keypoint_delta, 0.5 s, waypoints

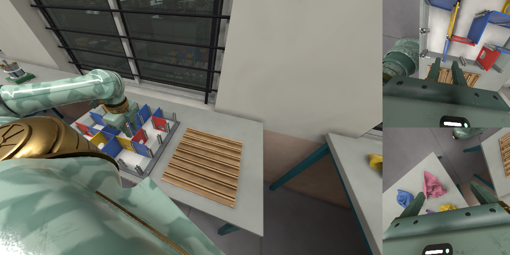R 529 132 -95, 0 100 0, -76 0 65, 110. L -242 402 346, 1 100 1, 35 -1 94, 28. Base. Head 41 48. Camera 592, 0 74 67, 100 0 0

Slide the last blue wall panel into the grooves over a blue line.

R501500500499500501499500501 L500476501499500500499499500 B500500500
